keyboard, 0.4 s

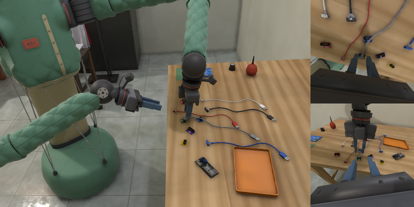R -42 605 776, 91 41 6, 18 -28 -94, 33. L 76 663 797, -11 99 0, 6 1 -100, 25. Camera 711, -5 61 79, 100 8 0

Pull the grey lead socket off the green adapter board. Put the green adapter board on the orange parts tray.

R> d58 f51 w14 i15 e5 l9 L> f5 s1
